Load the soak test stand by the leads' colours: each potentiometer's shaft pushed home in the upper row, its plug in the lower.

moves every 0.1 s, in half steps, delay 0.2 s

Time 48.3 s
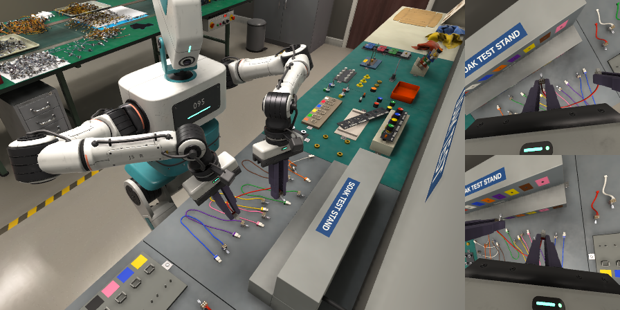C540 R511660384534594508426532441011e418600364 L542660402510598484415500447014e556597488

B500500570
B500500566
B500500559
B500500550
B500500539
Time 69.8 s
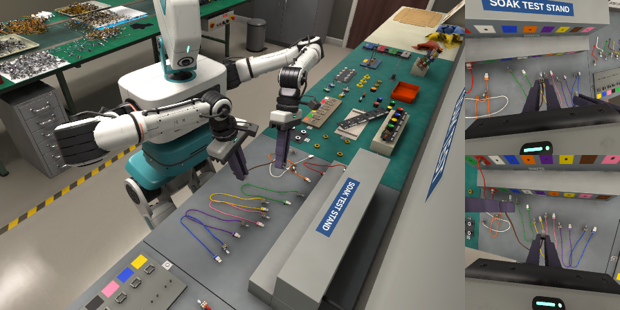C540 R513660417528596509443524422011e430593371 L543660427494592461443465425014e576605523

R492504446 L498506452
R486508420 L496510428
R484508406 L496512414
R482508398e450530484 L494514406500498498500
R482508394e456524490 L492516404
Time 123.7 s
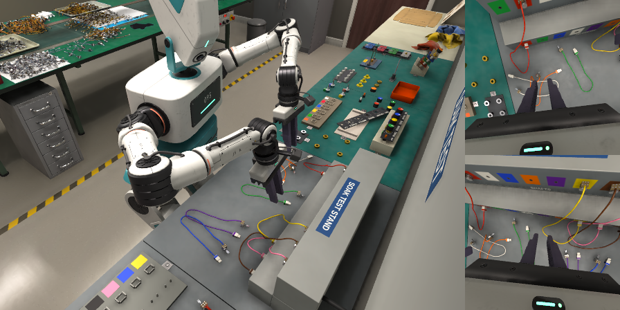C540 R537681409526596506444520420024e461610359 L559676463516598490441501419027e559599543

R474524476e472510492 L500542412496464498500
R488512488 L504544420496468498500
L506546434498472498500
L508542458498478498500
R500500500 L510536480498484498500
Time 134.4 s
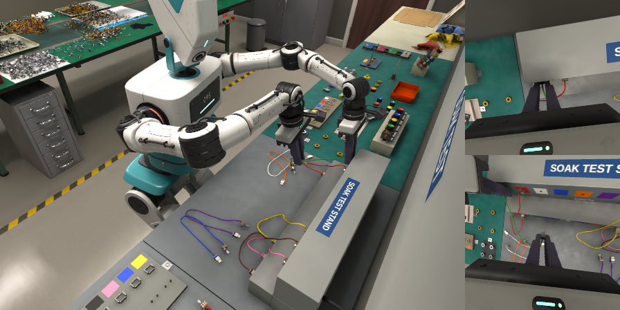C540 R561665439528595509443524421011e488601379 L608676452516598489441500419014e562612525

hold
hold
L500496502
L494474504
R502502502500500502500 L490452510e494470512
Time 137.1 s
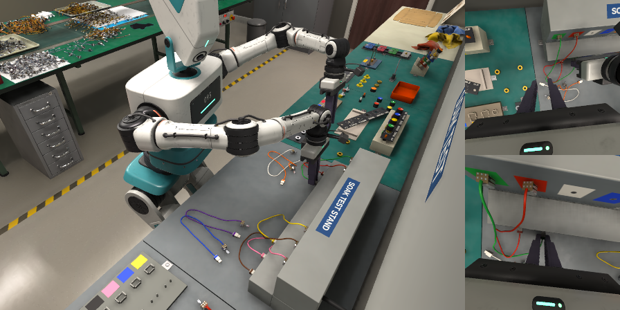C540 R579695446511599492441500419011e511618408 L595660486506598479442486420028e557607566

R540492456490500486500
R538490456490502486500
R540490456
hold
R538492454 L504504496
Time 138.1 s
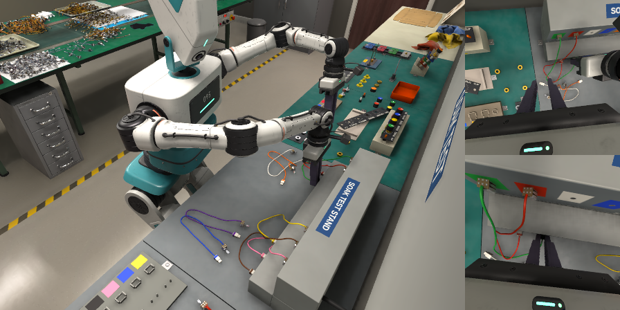C540 R580695445511599492442500418011e511618408 L595660486506598479442486420028e557607566

R518496478494504492500e496484498
R500500498498504500513
R496502502498502500500
hold
hold
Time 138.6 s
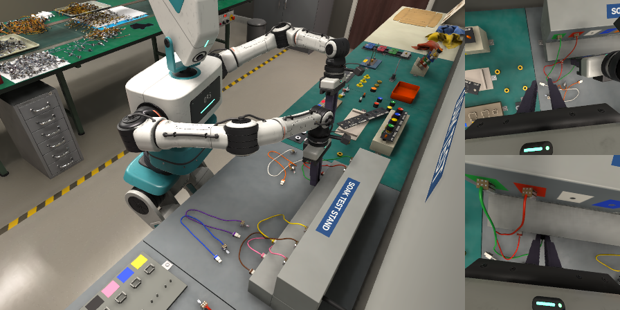C540 R580695445510599492441500419011e511617409 L596660486506598479442486420028e557607566

R500496502500500500500 L496500500500502500500
R498478502 L482502506496512502500
R496456504 L468500514494524504500
R492434508 L460500518494530506500
R492422510500498500500 L460500516494530508500
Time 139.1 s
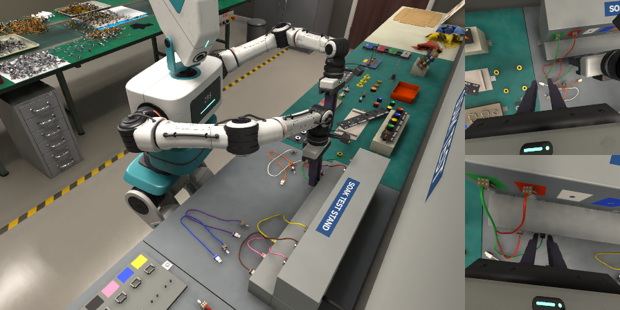C540 R579692445511599492441500419024e510615408 L593660487504597477437484424028e556609569

R494434508500486500500 L476500510496518504500
R496452508500474500500
R498460506500468500500e492476498 L500500500
R500462506500466500500
R500462510500466500500
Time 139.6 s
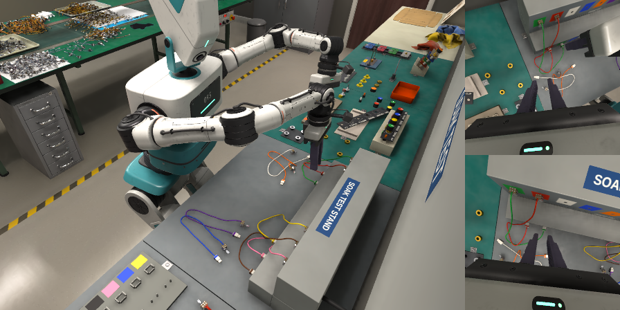C540 R577675448512599494453500412024e508607408 L586660490496596473425480437028e555611573

R500464510500468500500
R498464508500468500500
R498466508500470500500
R500478504500482500500
R500492502500494500500
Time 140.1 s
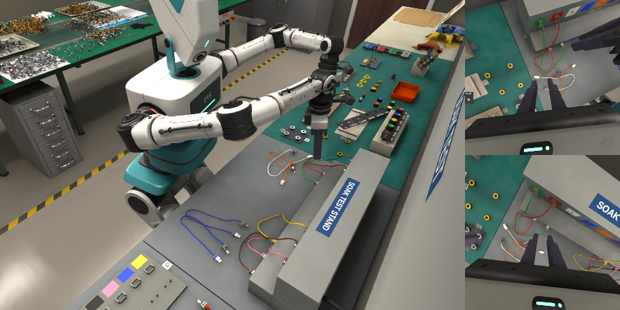C540 R577665450514599498483500401024e507604408 L586660490496596474426480436028e555611573

hold
hold
B500500501
B500500510
B500500527
R502502504 L500500504 B500500544
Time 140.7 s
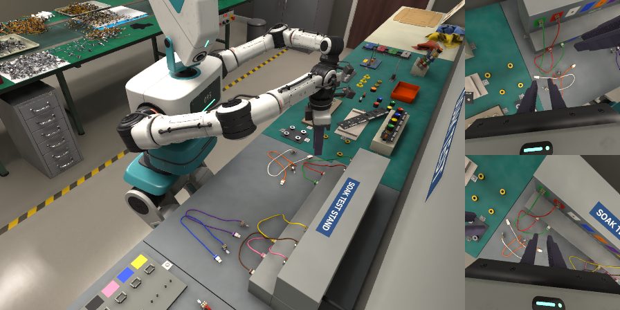C540 R577663451514599499489500401024e508603409 L586660490496596474426480436028e554611574

B500500554
R500500502 B500500557
B500500551
B500500538
B500500520
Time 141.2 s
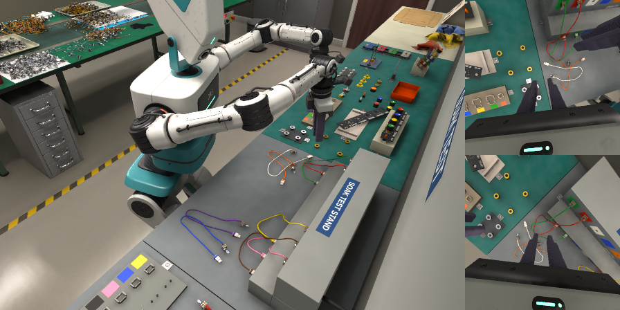C540 R583663475514599501507500400024e522604422 L584660515501596473439480424028e536611592

hold
R500500496 L500500496
hold
hold
hold
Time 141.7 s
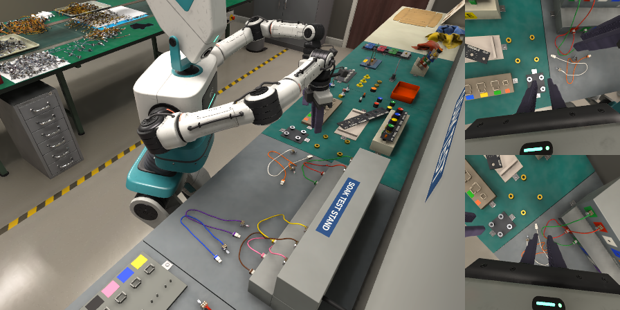C540 R583663481514599502512500401024e524604424 L582660522503596473443480421028e532611595

R500524504500492500500 L506516504
R498552510500484500500 L514532506
R498578514500476500500 L520544510
R498590518500472500500 L520546510
R498592518500470500500e512546502 L516538508
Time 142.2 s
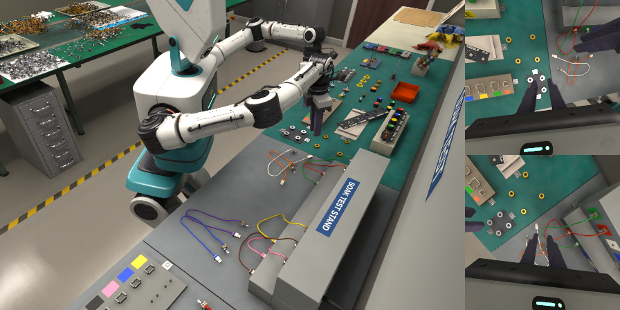C540 R583671483514599503520500402024e526609423 L584665523502596474443480421028e533613595

R498584518500472500500e508540504 L512528506
R498566514500478500500e506532506 L504514502
R498546508500486500500 L502504500
R500522504502492498500 L500500500
R500508502
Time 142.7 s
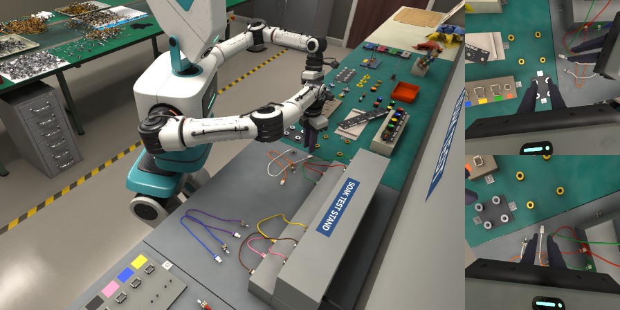C540 R582693487512599506544500410024e528619424 L587673524502596473443480421028e534616595

R500500500500500500500
hold
hold
R502514500500500500495
R504530502
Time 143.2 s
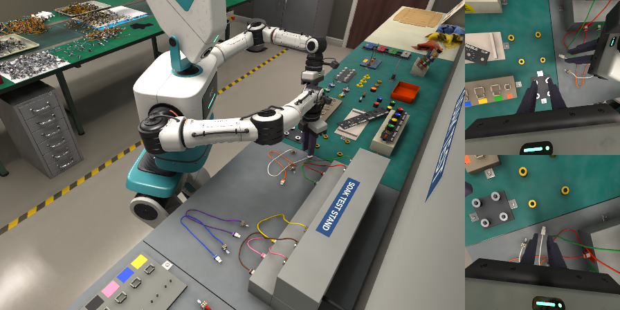C540 R582695487513599507546500411024e529620423 L587673524502596473443480421028e534616596

R504534502500500502500
R504530502
R502522500
R500516500498500500500
R502508500
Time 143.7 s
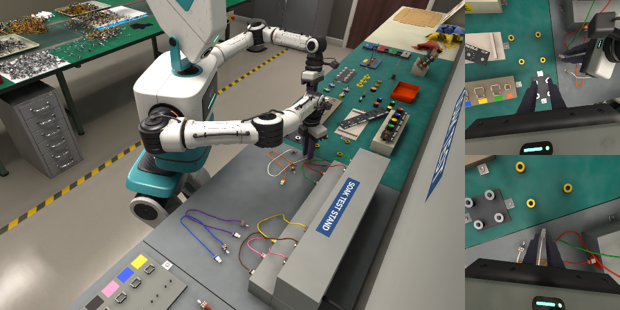C540 R583702488511599507546501411019e529625425 L587673524503596474443480421028e534616596

hold
hold
R500500500500500500481
hold
hold
hold
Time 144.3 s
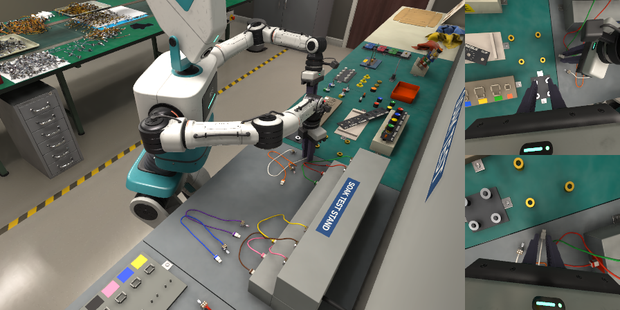C540 R583704488512599506546500411018e529626426 L587673524502596473443480421028e534616596

R498496502
R490478506
R482458508502502500500
R470450504502510500500e494460480
R458450498504520502500
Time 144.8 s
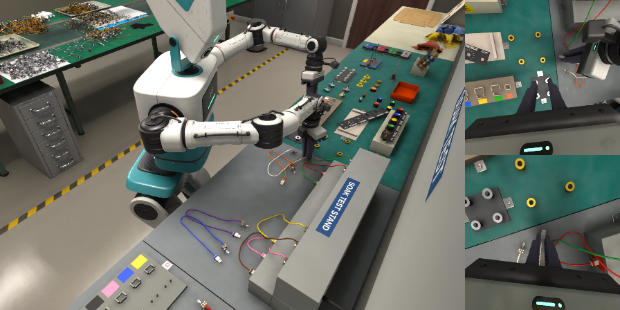C540 R582700489512599506546500411011e529623425 L588673524502596473443480421028e534616596

R454454492506528502500
R454458488508532502500 L498502498500498500500
R456462482508532502500 L488510484502486498500
R458464476508534502500 L478520470506474498500
R460468470508534502500 L472526462508468498500
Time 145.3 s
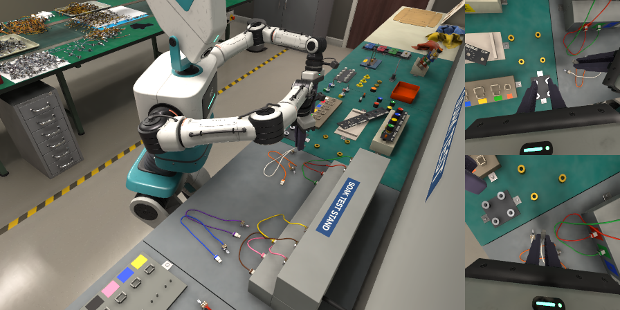C540 R570687487514599509524505403011e526613414 L587673524503596474445480419028e533616596

R462470464508534502500 L472528458508466498500e512484480
R466472460508534500500 L470528458508466500500
R468474456506534500500e472474448 L470528460508464500500
R468478452506534500500e468474448 L470528460508464500500
R468480452506534500500 L470526460508464500500
